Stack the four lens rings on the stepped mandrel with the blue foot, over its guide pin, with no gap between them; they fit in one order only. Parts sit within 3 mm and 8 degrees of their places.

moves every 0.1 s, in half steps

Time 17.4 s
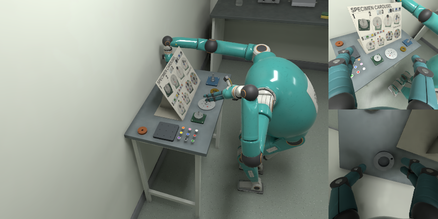C543 R484780652500600499502499400079t500452646i512547646m488548647e557733647 L547717505459553574584491553126t500575645i512426647m488426647e574753427

hold
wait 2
R500502500498500500500t500504500i500495500m500496500
R500506500
R500510500i500495500m500496500
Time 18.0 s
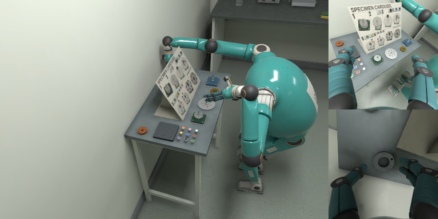C543 R484781652500600498502498400072t500455646i512543646m488545647e557734648 L547717505459553574584491553126t500575645i512426647m488426647e574753427

R500510500t500503500i500496500m500496500
R500510500i500498500m500496500
R500510500t500503500i500497500m500498500
R500512500t500511498i500491499m500492499
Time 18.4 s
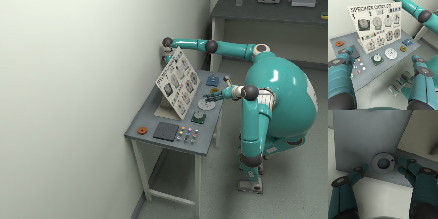C543 R484784652500600498502498400066t500458646i512540646m488542647e558735648 L547717505459553574584491553126t500575645i512426647m488426647e574753427

R500512502t500503500i500497500m500497500
R500512502t500499500i500502500m500500499
R500512500m500503500
R500512500
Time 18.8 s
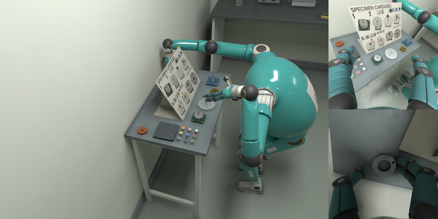C543 R484786652500600498502498400064t500459645i512540646m488540646e558737649 L547717505459553574584491553126t500575645i512426647m488426647e574753427

R500510500
R500510500
R500512500
R500500500
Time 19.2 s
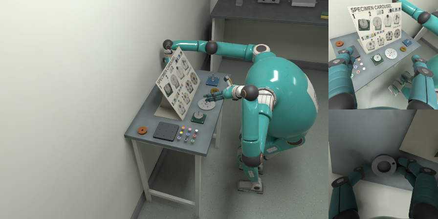C543 R484787652500600498502498400065t500458645i512541646m488540646e558738649 L547717504459553574584491553126t500575645i512426647m488426647e574753427

hold
hold
hold
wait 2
Rt500505500i500495500m500495500
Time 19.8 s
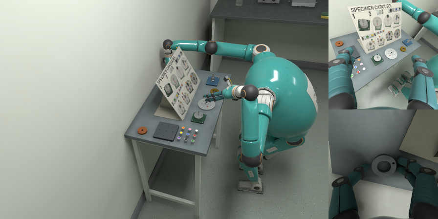C543 R484787652500600498502498400065t500458645i512541646m488540646e558737649 L547717505459553574584491553126t500575645i512426647m488426647e574753427

Rt500512500i500488500m500488500
Rt500512500i500488500m500488500
Rt500508500i500493500m500493500
Rt500506498m500496499
Rt500517495i500490497m500489497
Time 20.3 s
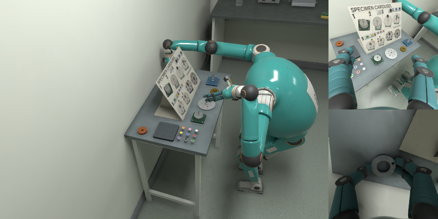C543 R484787652500600498502498400050t500466645i512533647m488533647e558737649 L547717505459553574584491553126t500575645i512426647m488426647e574753427

Rt500526491i500482495m500481495
hold
R500498500t500527491i500479495m500477494
R500488502
R503470505
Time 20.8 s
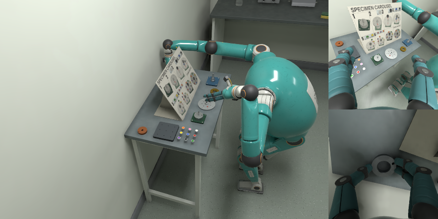C543 R484786652500600498502498400048t500468645i512532646m488533646e558737649 L547717505459553574584491553126t500575645i512426647m488426647e574753427

R507436511500500502500
R509404514503500505500
R514386517507496511500
R515378519510488516500
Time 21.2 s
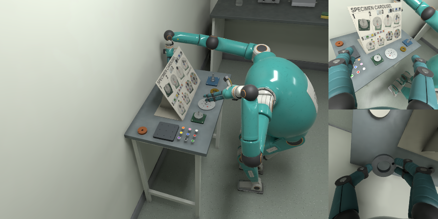C543 R485768655496600500504501400048t500468645i512532646m488533646e561728654 L547717505459553574584491553126t500575645i512426647m488426647e574753427

R515376521514466517500
R517378521520442516500
R524380523523426511500
R535388527526418506500
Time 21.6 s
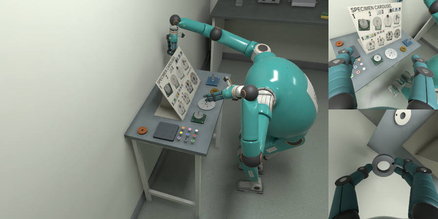C543 R489741660482598509540516410048t500468645i512532646m488533646e567716660 L547717505459553574584491553126t500575645i512426647m488426647e574753427

R560416537525416500500e560456556
R586454542523416495500e587464582
R601496530522420491500e601474589
R604524506520422487500e601492579
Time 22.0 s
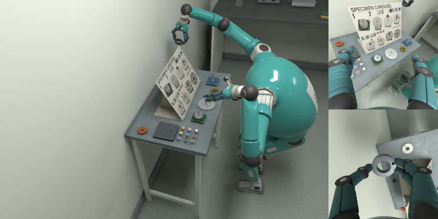C543 R503729667477596514581527448048t500468645i512532646m488533646e584708676 L547717505459553574584491553126t500575645i512426647m488426647e574753427

R602532472516420482500
R597530440513418476500e553500533
R590524419506416472500e530490514
R583520409500414465500e512482499
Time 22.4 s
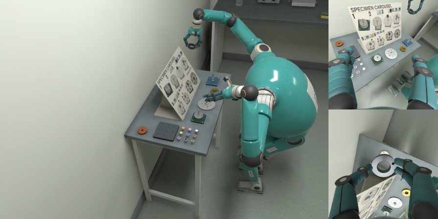C543 R527736657484598511598515515048t500468645i512532646m488533646e597708684 L547717505459553574584491553126t500575645i512426647m488426647e574753427

R579518406494416466500e503482493
R577520406491420471500
R577532410493436481500
R575548415495456489500
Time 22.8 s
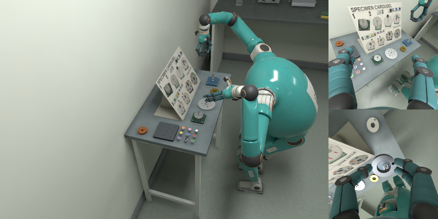C543 R545742637499600503575498567048t500468645i512532646m488533646e597706684 L547717505459553574584491553126t500575645i512426647m488426647e574753427

R565570427497478495500
R552588443
R538590460498500499500e497520507
R525578476
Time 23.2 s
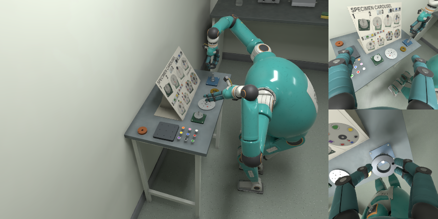C543 R557759624501600503567497574048t500468645i512532646m488533646e597710685 L547717505459553574584491553126t500575645i512426647m488426647e574753427

R514550489
R505526497
R501510498
hold
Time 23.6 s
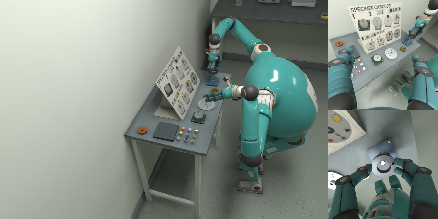C543 R559767622502600502567498574048t500468645i512532646m488533646e596713686 L547717505459553574584491553126t500575645i512426647m488426647e574753427

hold
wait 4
R498500500
R498502500500498500500
R498504500500496500500
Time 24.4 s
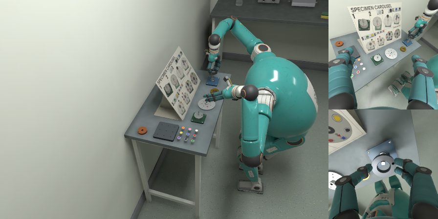C543 R559767622502600502567498574048t500468645i512532646m488533646e596713686 L547717505459553574584491553126t500575645i512426647m488426647e574753427

R498504500500496500500
R498506500
R498508500500498500500
R500510500
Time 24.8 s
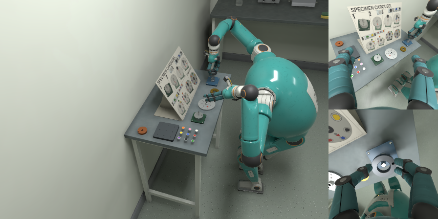C543 R558769623502600502565498576048t500468645i512532646m488533646e596714686 L547717505459553574584491553126t500575645i512426647m488426647e574753427

R500510500
R500510500
R500510500
R500510500
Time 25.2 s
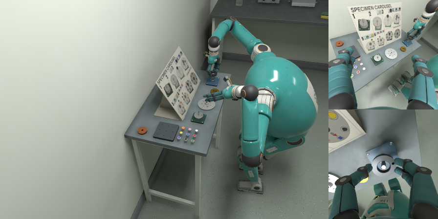C543 R558771623502600502565498576048t500468645i512532646m488533646e596715686 L547717505459553574584491553126t500575645i512426647m488426647e574753427

R500510500
R502510500
R500512500
R498512500
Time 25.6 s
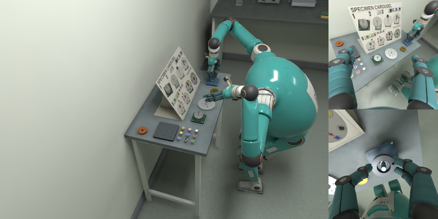C543 R558774622502600502565497576047t500468645i512532646m488533646e595716686 L547717505459553574584491553126t500575645i512426647m488426647e574753427

R500510500
R500510500
R500512500
R500512500
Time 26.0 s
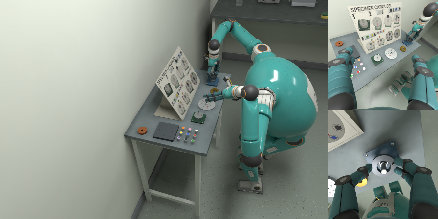C543 R558776622502600502565498576048t500468645i512532646m488532646e595717686 L547717505459553574584491553126t500575645i512426647m488426647e574753427

R500510500
R500510500
R500510500
R500510500
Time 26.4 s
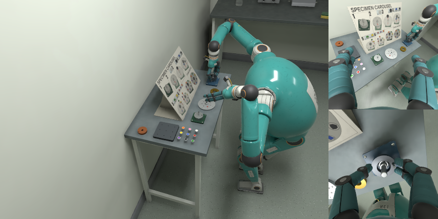C543 R558779622502600502565498576047t500468645i512532646m488532646e595718687 L547717505459553574584491553126t500575645i512426647m488426647e574753427

R500510500
R500510500
R500510500
R500510500
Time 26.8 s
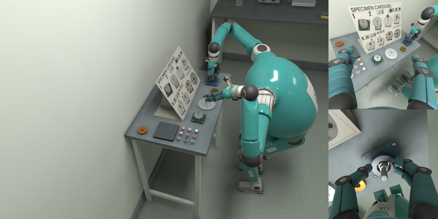C543 R558781622502600502565498576048t500468645i512532646m488532646e595719687 L547717505459553574584491553126t500575645i512426647m488426647e574753427

R498510500
R498510500
R500510500
R500512500
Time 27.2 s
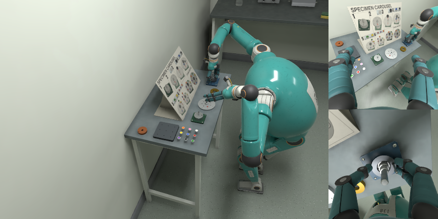C543 R558783622502600502565498576048t500468645i512532646m488533646e594721687 L547717505459553574584491553126t500575645i512426647m488426647e574753427

R500512500
R500508500
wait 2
Rt500521495i500482496m500481496
Rt500508499i500493499m500493499
R498500500t500499500i500501500m500501500
R498498500t500498500i500502500m500502500
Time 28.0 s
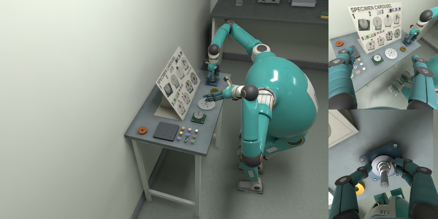C543 R558784622502600502565498576050t500466645i512533646m488533646e594721687 L547717505459553574584491553126t500575645i512426647m488426647e574753427

R500490500500496500500t500497500i500503500m500503500
R500476500500486500500t500497500i500504500m500504500
R500444500500462500500t500489500i500511500m500511500
R501416494500438500500t500487500i500512500m500512500
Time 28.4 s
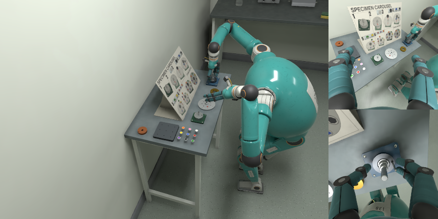C543 R558778622501600502554498584059t500462645i512538646m488538647e595719687 L547717505459553574584491553126t500575645i512426647m488426647e574753427

R500410465500422500500i500510500
R501424432502412500500e446464453
R500456403502410500500
R499492389501410498500
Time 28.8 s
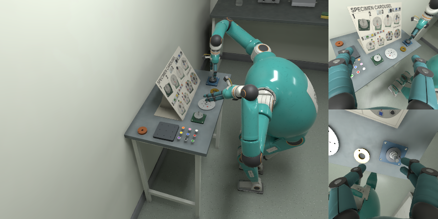C543 R558762609499600503494497600079t500451645i512547646m488547646e584712678 L547717505459553574584491553126t500575645i512426647m488426647e574753427

R500538403500410498500
R500572428498412500500e438544447
R501582461498424500500
R501574487500438500500
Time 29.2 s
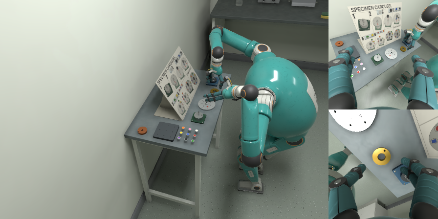C543 R558775593499600502435498576079t500451645i512547646m488547646e570720666 L547717505459553574584491553126t500575645i512426647m488426647e574753427

R500550500500462500500
R500526500498482500500
R500510500
hold
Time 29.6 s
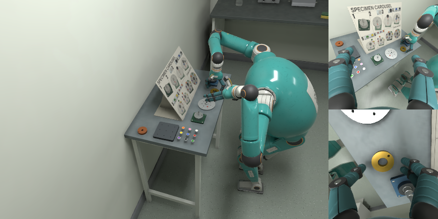C543 R558782593499600501422498562079t500451645i512547646m488548646e569726666 L547717505459553574584491553126t500575645i512426647m488426647e574753427

R500500500500500500500
R500500500
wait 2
R501508498t500510500i500491500m500491500
R501518496t500514500i500488500m500488500
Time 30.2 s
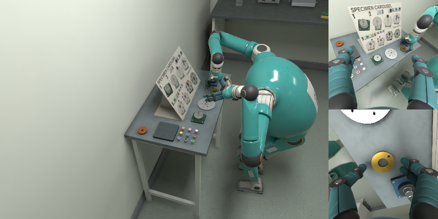C543 R558783592498600501422498562072t500455645i512544646m488544646e569726666 L547717505459553574584491553126t500575645i512426647m488426647e574753427

R501522498i500488500m500488500
R502520500t500512500i500488500m500488500
R500514500t500510500i500489500m500488500
R500510500t500506499i500495499m500496499
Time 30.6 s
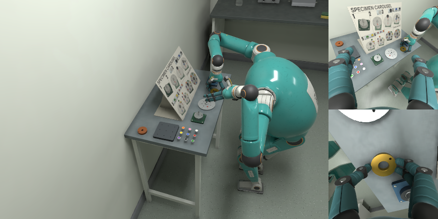C543 R558787592498600501422498562052t500465646i512534647m488534647e568729666 L547717505459553574584491553126t500575645i512426647m488426647e574753427

Rt500516496i500488498m500489498
Rt500527491i500481495m500482495
Ri500480495m500481495
Rt500528491i500478495m500478495
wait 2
R500498500500504500500i500478495m500479495
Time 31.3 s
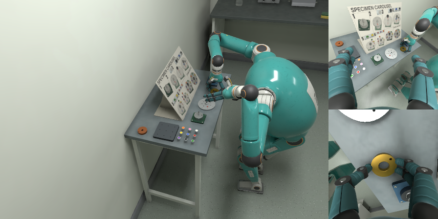C543 R558787592498600501422498562050t500467645i512534646m488533646e568729666 L547717505459553574584491553126t500575645i512426647m488426647e574753427

R500490500500514500500
R500468500500536500500
R500448500500558500500e505456497 Le500500500
R498436500500572500500e509444494
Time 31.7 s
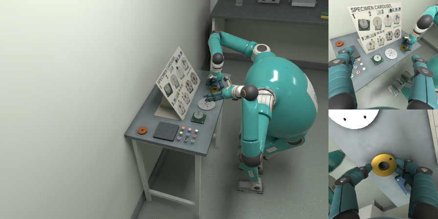C543 R558781592499600502440498580050t500467645i512534646m488533646e569724666 L547717505459553574584491553126t500575645i512426647m488426647e574753427

R499432502500580500500
R500432510500582500500
R501438520500584500500
R499456541500584500500
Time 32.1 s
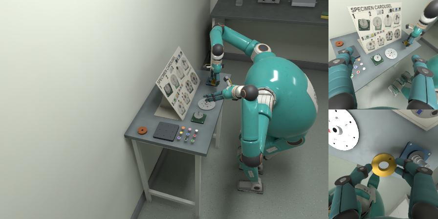C543 R558767595500600503498497600050t500467645i512534646m488533646e573714667 L547717505459553574584491553126t500575645i512426647m488426647e574753427

R499476558500584500500e549478544
R501494566500584500500e557484550
R501504567500582500500
R499508568500582500500
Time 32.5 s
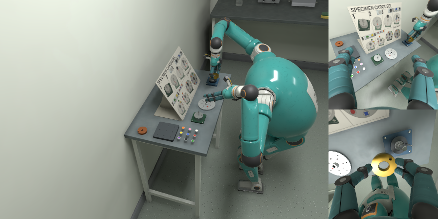C543 R558764608501600502557498582050t500467645i512534646m488533646e584711677 L547717505459553574584491553126t500575645i512426647m488426647e574753427

R499508566500580500500
R501508555500570500500
R500506543500558500500
R500504527500536500500
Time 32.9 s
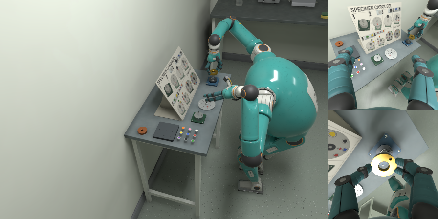C543 R558766620502600501591498541050t500467645i512534646m488533646e595712685 L547717505459553574584491553126t500575645i512426647m488426647e574753427

R499500515502516500500
R499500504502506500500
hold
R500498500
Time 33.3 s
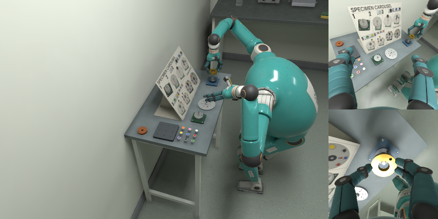C543 R558767622502600501594497534050t500467645i512534646m488533646e596712685 L547717505459553574584491553126t500575645i512426647m488426647e574753427

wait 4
R500500500
R502504500500496500500
R501508498
R500508498
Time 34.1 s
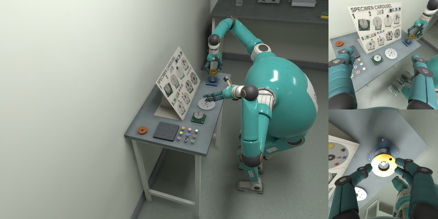C543 R558767622502600501594497535050t500467645i512534646m488533646e596713686 L547717505459553574584491553126t500575645i512426647m488426647e574753427

R500508500
R500510500
R500510500
R500510500
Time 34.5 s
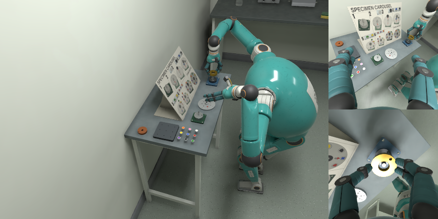C543 R558770622502600501594497535050t500467645i512534646m488533646e596714686 L547717505459553574584491553126t500575645i512426647m488426647e574753427

R500510500
R500510500
R500510500
R502510500
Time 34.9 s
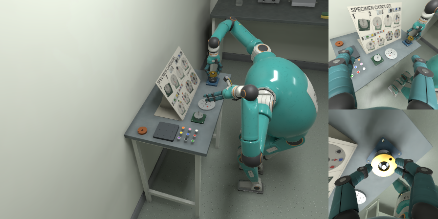C543 R558772622502600501594497535050t500467645i512534646m488533646e596715686 L547717505459553574584491553126t500575645i512426647m488426647e574753427

R502510500
R500510500
R500510500
R500510500
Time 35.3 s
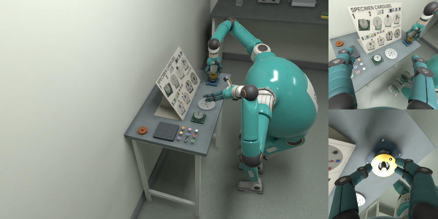C543 R558775622502600501594497535050t500467645i512534646m488533646e595716686 L547717505459553574584491553126t500575645i512426647m488426647e574753427

R500510500
R500510500
R500508500
R500510500
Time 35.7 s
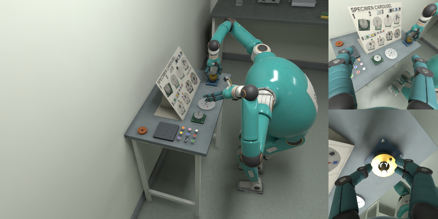C543 R558777622502600501594497535050t500467645i512534646m488533646e595717686 L547717505459553574584491553126t500575645i512426647m488426647e574753427

R500510500
R500510500
R500510500
R500510500
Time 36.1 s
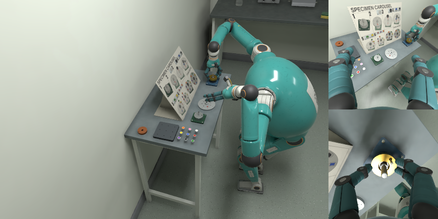C543 R558780622502600501594497535050t500467645i512534646m488533646e595718687 L547717505459553574584491553126t500575645i512426647m488426647e574753427

R500510500
R500510500
R500508500
hold
